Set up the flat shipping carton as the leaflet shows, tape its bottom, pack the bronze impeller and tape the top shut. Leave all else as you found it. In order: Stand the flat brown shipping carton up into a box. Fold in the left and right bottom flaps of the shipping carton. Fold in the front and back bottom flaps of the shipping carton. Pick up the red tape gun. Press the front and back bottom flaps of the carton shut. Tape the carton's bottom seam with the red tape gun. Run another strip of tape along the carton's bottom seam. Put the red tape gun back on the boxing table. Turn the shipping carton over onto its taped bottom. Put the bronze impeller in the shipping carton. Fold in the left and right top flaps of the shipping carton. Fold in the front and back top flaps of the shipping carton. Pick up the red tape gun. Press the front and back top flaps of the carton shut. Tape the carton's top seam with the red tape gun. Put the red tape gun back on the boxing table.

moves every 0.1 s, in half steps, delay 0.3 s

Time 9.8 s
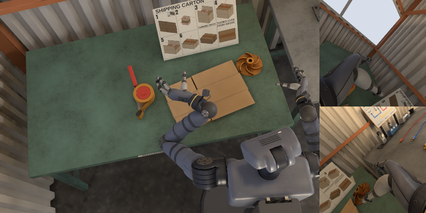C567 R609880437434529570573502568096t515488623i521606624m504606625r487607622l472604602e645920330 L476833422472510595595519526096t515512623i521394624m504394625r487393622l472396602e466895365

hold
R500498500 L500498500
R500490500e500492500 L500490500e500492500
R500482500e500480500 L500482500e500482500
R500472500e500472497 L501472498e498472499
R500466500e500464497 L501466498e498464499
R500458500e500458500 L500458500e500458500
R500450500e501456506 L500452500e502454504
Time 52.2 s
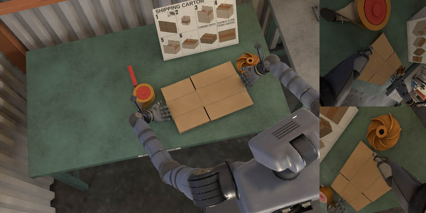C567 R550892442410539478529588537029t556604574i526641600m504655601r482645597l460623585e627835375 L472888411593507537517405475028t555396574i526359600m504347601r482357600l460377585e473843320

R516498500495494519500m500497503 Lm500501502r500497496
R524494502496492527500 L501498498
R530494501496490533500 L500498500501500496500m500502503
R528492500496490536500 Lm500503504
R527490499496488536500 L500498500503502497500
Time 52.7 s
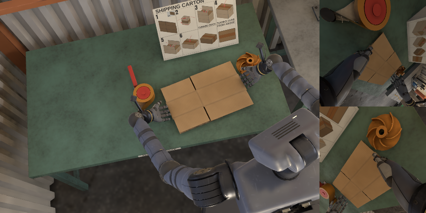C567 R552891443409533475523590536028t556604574i526641600m504654601r482645597l460623585e627835375 L472888411593507537517405475028t555396574i526359600m504346601r483356599l460377585e473843320

R525486498496488536500 L503496500503502497500m500504504
R520482498498488534500 L504494501m501503504
R514482499498490527500 L506492502501502496500m501503504
R507482498497490523500m500496504 L507490504502502494500
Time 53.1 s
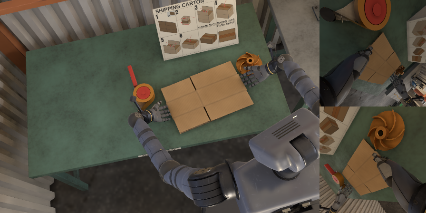C567 R559889442406510468498594535028t556604574i526641600m504655600r482645597l460623585e627835375 L472888411593506537516405475029t555396574i526359600m504346601r483356599l460377585e473843320

R501482496496492520500m500495506 L510486503m500504505r500499498
R494482495496492517500 L513488503m500505506
R494486492497492513500m501493508 L515490504502502494500r499499498
R491486492m501491511 Lm501506506r499499497
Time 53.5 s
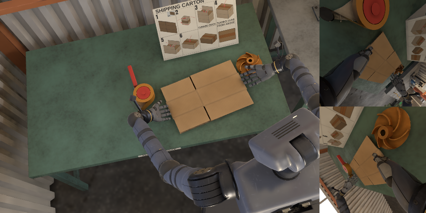C567 R563885442408491461477592533030t556604574i526641600m504657597r482645597l460623585e623830381 L472887411593504536514404474029t555396574i526359600m504344600r483356599l460377585e473843320

R490490490m501490512 L510496503r499498495
Rm501488514e494500501 Lm501509510
R495494488498498506500m500487515 Lm501512514r499499496
Rm500487515 Lm501513515r499498497
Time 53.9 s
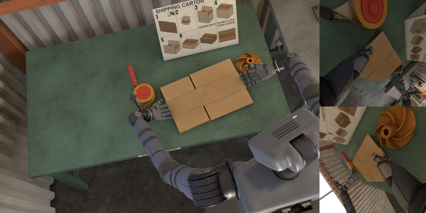C567 R563882443410484459470590532031t556604574i526641600m504660592r482645597l460623585e617823387 L473885412593504536514404475031t555396574i526359600m504341595r483357600l460377585e473843320

Rm500487516 Lm502514516r499499499
Rm500486516 Lm502515517r499496495
Rm500485516 Lm502516517r500500501
R492494488496496507500m500484517 Lm501516517
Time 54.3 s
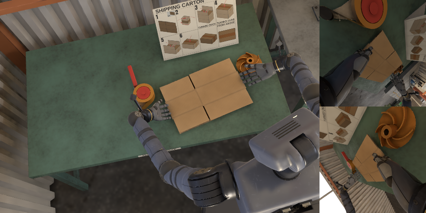C567 R563882442410485459470590532031t556604574i526641600m504659594r482645597l460623585e618824387 L473885412593505536515404475031t555396574i526359600m504341594r482355596l460377585e473843320

Rm501484517e492494506 Lm500517518r501501503
Rm501484517 Lm500517517r501502503
Rm501483518 Lm500517518r501501502
R487488487m500481519 Lm500517518r500502502
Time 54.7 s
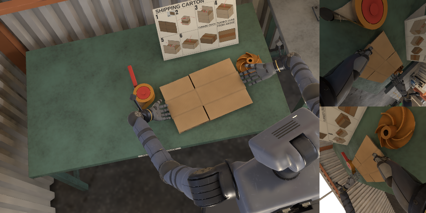C567 R564882443410485459471590532030t556604574i526641600m504657597r482645597l460623585e617823387 L473885412593505537515404475030t555396574i526359600m505343596r482354595l460377585e473843319

Rm500481519 Lm500518518
Rm500480519 Lm500517517r500502502
Rm500480518 Lm500518518
Lm500519518r501501502
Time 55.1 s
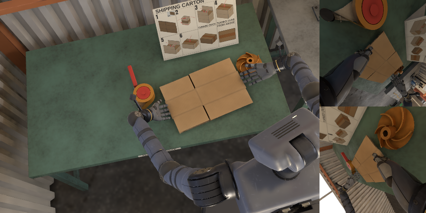C567 R564883443410485459471590533029t556604574i526641600m505656599r482645597l460623585e617823388 L473885412593506537516404475030t555396574i526359600m505344598r482354597l460377585e473843319

hold
R484488484495496509500e504518485 Lm500519518
R483482483m499483514e521536468 L517500501506502489500i500500499m500520518r500500501
R484472479496496507500e532544461 L517502501509504489500
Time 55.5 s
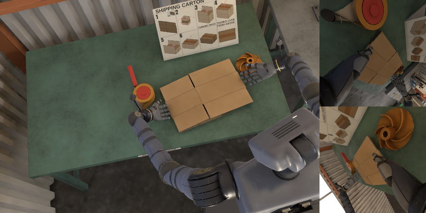C567 R564883443410486460471590533028t556604574i526641600m505653603r482645597l460623585e618823388 L472885412593506537516405475030t555396574i526359600m504344599r482355598l460377585e473843319

R485464480496496507500e529534464 L518504500509504489500i500500499m501521518r500502502
R483462483496496507500m499484513 L518504500509504489500i501496495r501504504
R481462485495496506500m499484513 L518506500510504488500m501519517r500499498
R480460483495496506500m499486512 L518506500510504488500r500497496
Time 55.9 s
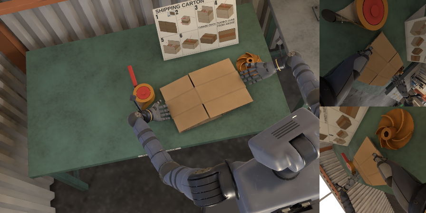C567 R564880443409487460473590533027t556604574i526641600m505652603r482645597l460623585e624829382 L472886411593506537517405474028t555396574i526361602m504346601r482355598l460377585e473843319

R479458485495496506500m498488511 L518506500512504489500r500496494
R477456484495496506500m497490509 L520504498512504489500i500497496m501517515
R473456483496498505500 L518502500512504489500m501516514r499497495
R468456482m497492507 L517502498512504489500m501515513r499501500
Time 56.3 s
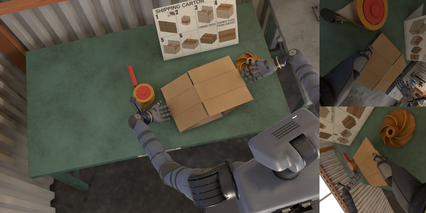C567 R563872442409489461475590535026t556604574i526641600m506648606r482645597l460623585e630833376 L472887410593505536516406470027t555396574i527360601m504348604r483358601l460377585e474844318

R464456481496498505500m496493506 L515502497510504490500m501514512
R458458478497498503500m496496504 L514502496509504492500r500497496
R452460476499498504500m496500500 L513500497509504495500
R448462475499498504500m496502498
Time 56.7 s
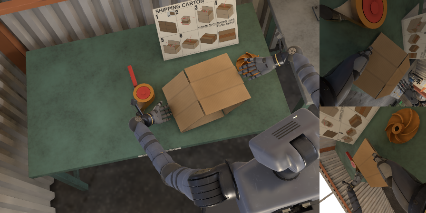C567 R559862440408491461476590536023t556604574i526641600m506643612r482645597l460623585e634835373 L473888409593501536515408465026t555396574i526360601m504350606r483358601l460377585e475844317

R445464473m496504496 L507498501m500511509
R442470473497498500500m497506495 L504498498505500494500m500508507
R438474475m498505495 L501498496507498495500m500505504
R436478473498500499500m498505495 L499498492511496493500m501502502
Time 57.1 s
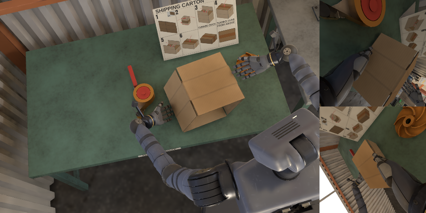C567 R550853437408490461475590537021t556604574i526641600m504640615r482645597l460623585e634836372 L474889408594499534514409460024t555396574i526360601m505355611r483358601l460377585e476845317

R435484472500502497500m499506494e479502501 L495498491513494490500m501500500
R432490473501502496500m500507493 L495500488516492490500m501499499
R434494474501502496500m500507492 L493500486516490490500m501498498
R432500473501504496500m501506493 L492502488513488490500m501497497
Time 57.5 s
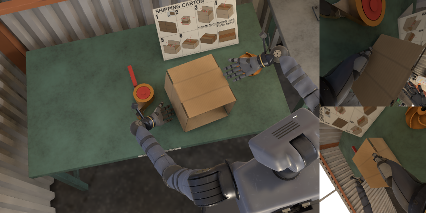C567 R538847432408491461476590536025t556604574i526641600m502647609r482645597l460623585e629837372 L474889407593495536512411457022t555396574i526359601m504358613r483358601l460377585e476846315

R432504475502504494500i500500499m501505494 L489502488513488490500m501498498
R432510475504504493500 L492502488513488490500m501498498
R435516475504504493500m501502498e469500503 L492502488512488489500m501497497
R438522475504504493500i501504495m501502498e478494511 L492502488509488489500m501496496
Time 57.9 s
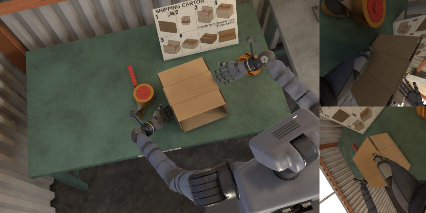C567 R523846426407495463480590537028t556604574i526641600m503653602r482645597l460623585e623838372 L473888405590485541509415449025t555396574i526359601m504353609r483358601l460377585e479847313

R438524478504504493500e472492508 L490502490509488489500m500495495
R440528479502506491500m501500500 L491502492509488492500m499497496
R441532477502506491500 L492502494506490492500
R450530479504504493500i500503496m501499502 L494502495505492494500m499500500
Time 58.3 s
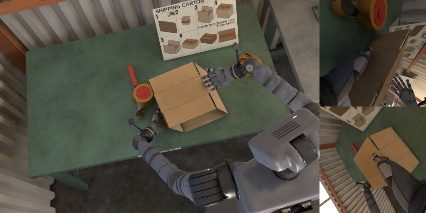C567 R509849421406501465486590540028t556604574i526639602m504656599r482645597l460623585e617838373 L470888403584474548508419442027t555396574i526359601m505350605r483358601l460377585e481849310

R460522483504504493500m500498503 L497500497i501498497
R485504493504504493500m500498502r500499501 Li501498497
R512482505504504493500m500497504 L504496501499504502500t499500500
R537466515505506488500 L511496506496508505500t500500501i500498497
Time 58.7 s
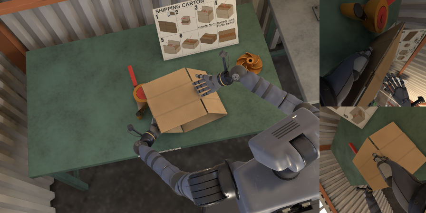C567 R497856417405508468493590543029t556604574i527641601m505656598r482646596l460623585e608838372 L468889401579467552508421439029t555396574i526358599m505347602r483358601l460377585e483850309

R552458522507508482500 L512496510492512509500i500498496r500501500
R568460530508510481500m500497504 L514498514487518513500i500500499
R580470535508510481500m500496504 L514498517482522516500r499497497
R590484538507510479500m500496504 L515496520479520516500t501500500
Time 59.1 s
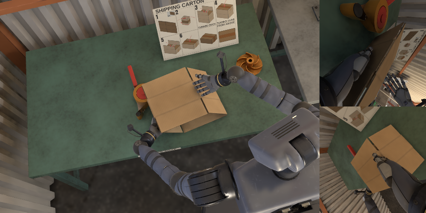C567 R498854418405516472502589545029t556604574i526641601m505655601r482645597l460623585e609837374 L469888402580469551508421439029t555396574i527358599m504346602r483358601l460377585e483850310

R598496542507508482500m500501498 L515496520479520516500i500500499
R599512543506506487500m500503496 L513498519481516513500i500496496r500497496
R598526542505506488500 L509498515484512510500r500497497
R593538538 L505498509489508507500t499500500
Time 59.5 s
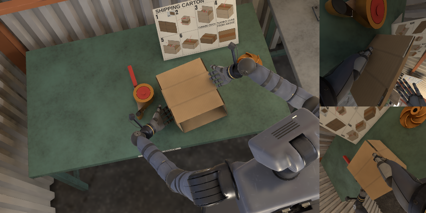C567 R514848425407532481519585549026t556604574i526641601m505650606r482645597l460623585e619833378 L472888405589483542509415448028t556396575i526360601m504346602r483357601l460377585e479848312

R590548532499498502500 L502498507493504505500
R579562526497494510500 L500500503496502502500i500500499
R563572521497492516500
R526572500502494517500 L500500500
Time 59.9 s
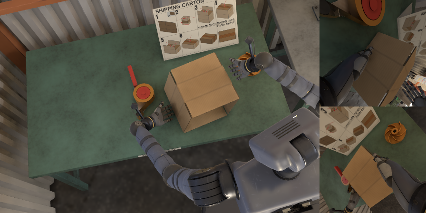C567 R535853433409540486528581551028t556604574i526641601m505653602r482645597l460623585e633832377 L475889408594495535511410458029t556396575i526358599m504346602r482355598l460377585e476845316

R487562479510496516500 Li500500499r499499498
R454540462517496514500 Li501496495
R437520454521498512500 Li501496495r499500499
R435508449524498512500 Lr499501500
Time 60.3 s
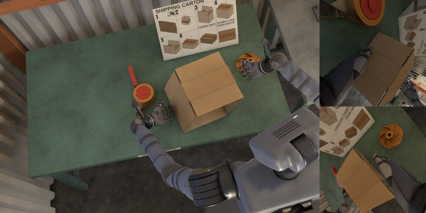C567 R548867437407531481517584552028t556604574i526641601m505653602r482645597l460623585e641835370 L475888408594497534511409459028t556396575i526360601m504346602r483354597l460377585e476845317

R440508450525498513500
R447508454524498515500 Lr500501501
R450510457524498515500i500503496 Li500497496m500499498
R460508464520498511500i500503496
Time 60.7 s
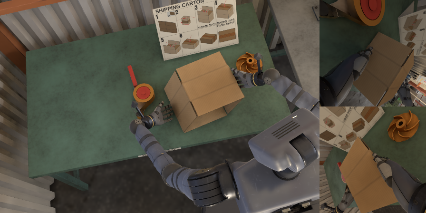C567 R536873428405524483508576564028t556604574i526641600m505653602r482645597l460623585e637842362 L475889408594496534511409459029t556396575i527360601m504346602r482355597l460377585e476845317

R472506474515498507500i500503495 Lm500500499
R485502487i500503495 Lm500502502r500499500
Ri501503495
Ri501502495
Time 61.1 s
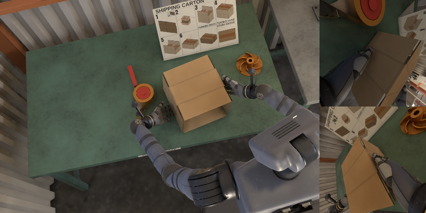C567 R526874419403518485500564577028t556604574i527642599m505653602r482645597l460623585e633847353 L475889408594497534512409459029t556396575i526359601m504345600r482356597l460377585e476845317

Ri500500498 Li501497495
Ri500500499 Lm501502503
R501500498502500501500i500500501 L504500498503500503500i500497496r500500499
R503502497505500504500i500500501m500499501 L507500495509498505500i500500499
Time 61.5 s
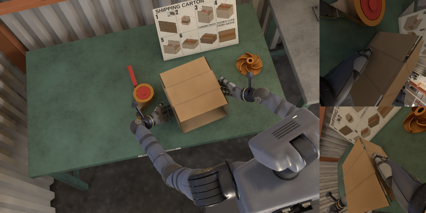C567 R524875418403517485499562579030t556604574i527644597m505654601r482645597l460623585e632848352 L475889408594497534512409459029t556396575i526359600m504346601r482355598l460377585e476845317

R504506495509498505500 L510500490517496511500
R505510494511498506500m500499502 L516498487524492515500i500500499m500502502
R506512492513498506500m500498503 L520498482529490519500i501496495
R508512491515498507500 L521500481530490520500i501495494r500500501
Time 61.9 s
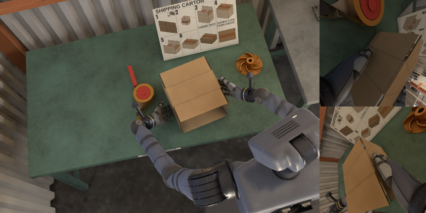C567 R524875417402517486499561580030t556604574i527644597m504654601r482645597l460623585e632848351 L475889408594498535514411457029t556396575i526359600m505346602r482355597l460377585e477846315

R508512491516498508500m499499502 L520500482532492521500i501495493e530518445
R506512492516498508500 L520500482533492520500i500497496e523512444
R504510493515498507500 L518500481532492518500i500500499e522508445
R505510491515498507500 L519500480530490520500e520506447
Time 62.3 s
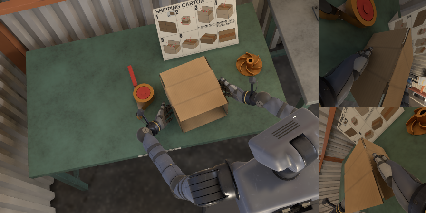C567 R525877416402514486495552585029t556604574i527643597m505654602r482645597l460623585e635848351 L478889405591503541528424442028t556396575i527359600m504347602r482355597l460377585e485851305

R505510491515498507500 L521500481532490521500i500500499e516504449
R506512492515498507500 L521502481533492520500i500497497e517502457
R508516494518498510500 L520504482532492518500e518502468
R508522494521500509500m501498502 L517504486532494518500i501497496m501500500e519502480
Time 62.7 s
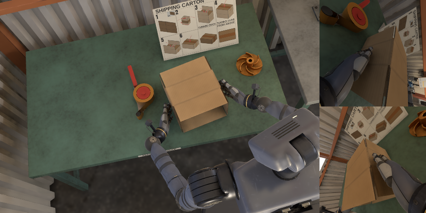C567 R526879414402511486492541591030t556604574i527643597m504654601r482645597l460623585e639845354 L482889401588506547543445428028t556396575i526360601m504347602r482355598l460377585e489853293

R505530494527500512500m501498502 L513508487534496515500i501497496e523502498
R499538489531498513500 L509510489537498515500e529506519
R496536489531498513500 L508510494533500514500
R493534489527498512500m500498501 L508508499530500511500i500498497m499500500
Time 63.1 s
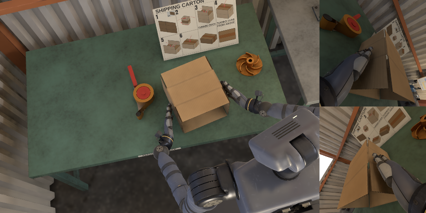C567 R528883413401507487490528595029t556604574i527643597m504654602r482645597l460623585e641838365 L486889397584507554553470421029t556396575i526358599m504348603r482355598l460377585e492853285

R492520491518500507500m499498502 L510502500519500508500
R489502491m498497503 L510492503507502504500i500499499m500501501r500499499
R491478492491500498500 L509474505494506498500i500499498m501501502e485496477
R494456495481502495500 L508456506482508493500m502502503r500500499e459492456
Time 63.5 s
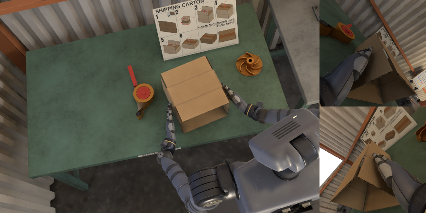C567 R528890411401501488488505599030t556604574i527643597m506654601r482645597l460623585e632841366 L487891396583501556556495417030t556396575i527357598m504346601r482355598l460377585e498855290

R495440496474504491500 L506440508475508490500i500503503r501500500e438484446
R494432495470502489500i501498502m499496505 L505434509470510489500i501500499m502504505r501501501e424478453
R484436492474500491500 L506442508475508490500i501499497r501502502e427476469
R488450493481498495500i502498503m499495506 L506458508482508493500i501499497m501504504r500502502
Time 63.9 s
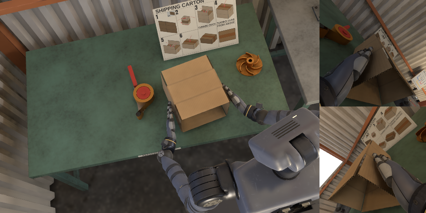C567 R527887411400502490490508599031t556604574i526645595m505655599r482645597l460623585e635841365 L488887397583502556556492417031t556396575i526356597m503344599r482353595l460377585e496854286

R486452491487494500500m499494507r500499501 L508468506485508493500i500500497
R492456494487496500500i502497504m499493508e428542392 L509468508485508493500i500504501m501505505r499502503
R498458499481500495500m499492508e421530407 L510462510481510492500i500502499
R501458498471500491500i502498502m499492509r500498503e435514441 L509452515475512490500i500502500r500503504
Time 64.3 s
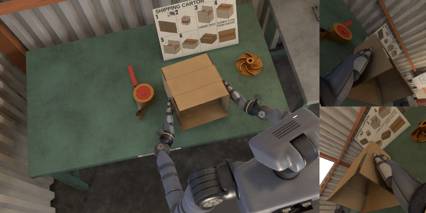C567 R527876411400507493496526596031t556604574i526645594m504656599r482646596l460623585e638848347 L488876398585506553552474419031t556396575i527356597m504344599r483354595l460377585e482849278

R499450504468500492500i502498502m499492509e459504484 L508448519470512489500i500500499r500504504
R496450507467502493500i501498502e476500514 L508450522469512490500
R496454507467502493500i500497503m499492509e487498531 L508456522468510489500m501505507r500503503
R497456510467502493500r501499501e496496546 L508458522469510487500i500500501m502506507r500503504
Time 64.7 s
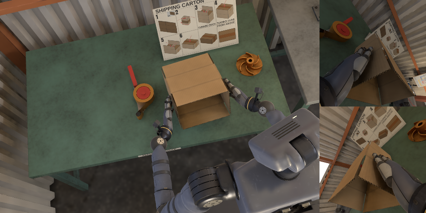C567 R527868411401510495499540592030t556604574i527644597m504655600r482645597l460623585e623855327 L488868400587510549548460422031t556396575i527357594m504344598r482353596l460377585e467843278

R497460510468502495500m500492508e501494555 L507462524469510487500i500500502m502507509
R497464510467500496500i500499501e504492561 L507466526468510489500m501507508r500504505
R495470512467500496500m501492508r501498502e506488565 L507472526468510489500i500501502m501509509r499503504
R496474515467502496500i499500500r501498502e507484568 L508478528468510489500m501509509r499504504
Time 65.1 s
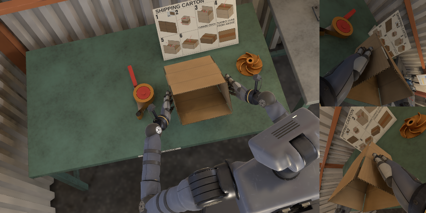C567 R528859414401515497507560579029t556604574i528642598m503654601r482645597l460623585e619855331 L487859404589515542542440432032t556396575i527356593m504344598r482354596l460377585e454835286

R496480515466502498500e507480568 L508482528468510489500i500501502
R497484513466500498500e508478566 L510486529469510490500i499501503m501508509r500505504
R497488516467500499500i499500500e508476563 L511490530469510490500m501508509r500502502
R497492516467502499500m501492509e506476559 L511496530468510489500
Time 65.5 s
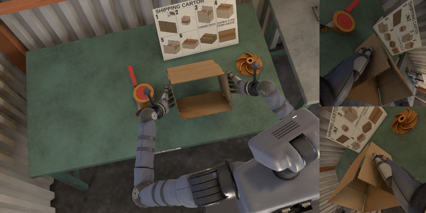C567 R528854417402520497514576563029t556604574i528642598m504654601r482645597l460623585e619852343 L487854409592519534536423447031t556396575i527356595m505345600r482355598l460377585e448830298

R496498517466502500500i499500500m501491509e505474556 L510502532468508489500m501509509r499502502
R495504519466502500500r501498503e497476547 L510508532468508489500r499502501
R496510520466502500500e493476541 L512512533466506490500r499501501
R495516519465502502500i500501500m501491510e494476542 L512520533466506490500m501509509
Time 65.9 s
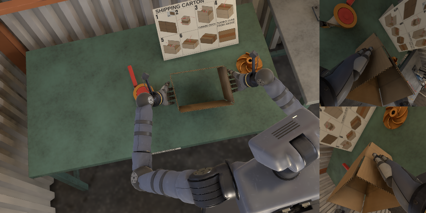C567 R528852421403523496520588542029t556604574i527642598m504654601r483645597l460623585e621848357 L487852415594522525530411465031t556396575i527356596m505346601r483356598l460377585e448826313

R495518519467502502500m501491510r500497503e492478538 L511522530471504491500
R496518517472500503500 L512522526474504491500
R495514512478500505500 L508516519479502493500i500501501m500509510
R499506504486500507500r498498502 L502510510487502494500r500501501
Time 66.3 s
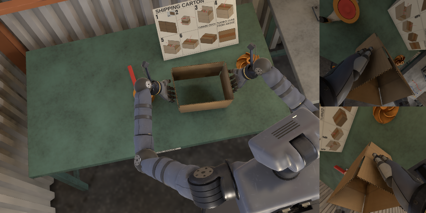C567 R529855426403525494524595519029t556604574i526643597m505654601r484645597l460623585e621842367 L487855421596524516526404487031t556396575i527356596m505346601r482356598l460377585e452822329

R508492499495500506500 L494498501m500510510
R520482498499498504500r498499501 L485486496501500498500i500501501
R521458494506496499500m500492507r499500499 L481464492507498504500i501500500m500508508r500499499
R516432487514494493500m500495504r500502498 L488436490511498512500i500500499m500505505
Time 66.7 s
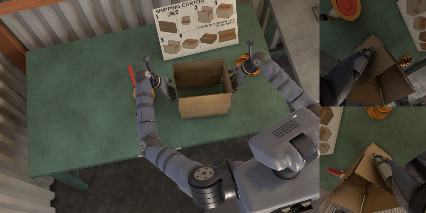C567 R529859430404525491525597503029t556604574i526644597m505653602r483644598l460623585e619839371 L487859425596525510524403502030t556396575i527357597m505346602r482356598l460377585e457818340

R507410482519494490500m500501499 L496414486514498517500i500499499m500505504
R501400480521494487500m500507494 L504402483516498518500m500494494
R498412483519494487500m499508492 L506414484514498517500m500491491
R499440489513494490500 L505440491510498513500
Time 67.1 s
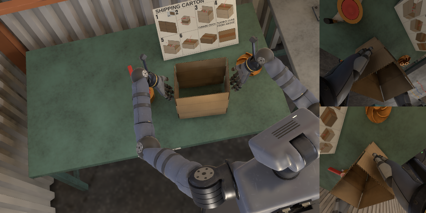C567 R533851429405528490527596508025t556604574i526644597m505645611r482644598l460623585e622838373 L484851424595528511528404498025t556396575i527357597m505355611r482356598l460377585e453817337

R499468494507496495500 L503468497m500496495
Rm500501499 L502488501502500501500
hold
hold
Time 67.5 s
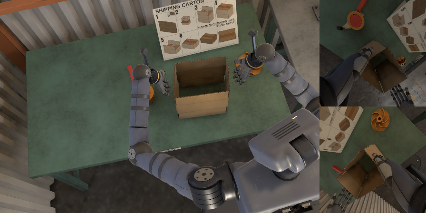C567 R533834425408538491536591522029t556604574i526644597m504652603r482645597l460623585e621833379 L485834421591538516540409489029t556396575i527356597m505348604r482356598l460377585e447813332

hold
hold
R487500500 L512500505500502500500
R475500502500502500500 L525502510
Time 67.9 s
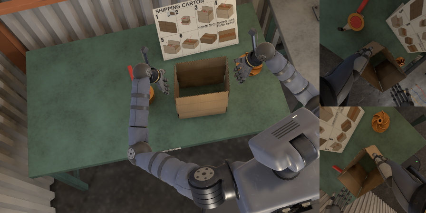C567 R533833425408539490536590523029t556604574i526644597m504653602r482645597l460623585e621832380 L485833421591539517541409488030t556396575i527356597m505347602r482356598l460377585e447813332

R463502501 L535502514500502500500
R460502498 L540502512500502500500
R468502497e485490509 L532500508
R478500498i500497503e500488510 L522500502r501500500
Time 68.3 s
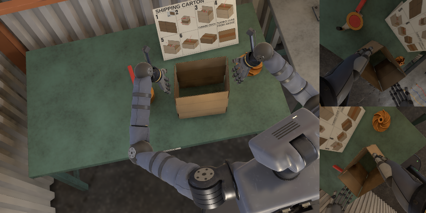C567 R530833425408539491536590523029t556604574i526644597m504653602r482645597l460623585e619832380 L487833422591539516541409488030t556396575i527356597m505347602r482356598l460377585e448813333

Ri500497503 L513502500m500501502r501501501
R496500499i501497502m500499501 L507502501m500501502
Ri501499500 Lr501502503
hold
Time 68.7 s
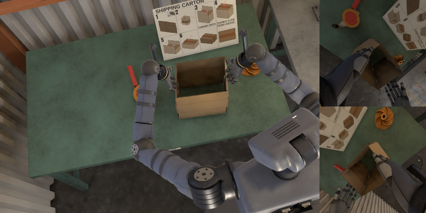C567 R524833425409540491537590523030t556604574i526645596m504654601r482645597l460623585e615830382 L493833424591539515541410487030t556396575i527356597m505346600r482354596l460377585e450814336

R496500499 L504502501r501503503
R488502498i501500500m500498502e497498503 L514504501m499502503r501503503
R476508498e496492507 L526508503r501503503
R460518495i500500501e488490508 L543520504
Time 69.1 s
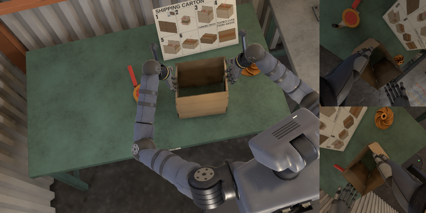C567 R524833425409540491537590523030t556604574i527644595m504655601r482645597l460623585e615829382 L494833424591540515541410488031t556396575i527356597m505346601r482354596l460377585e450814336

R447532495m500496504e474498500 L556532505m499501502r501503504
R445548494i499498503m499496505e469510490 L556548507
R453560495e474516481 L546560507m500503503r501502503e521526499
R467568496499500502500i500499501e484520479 L533570504500500497500m501504505r500501501e518526494
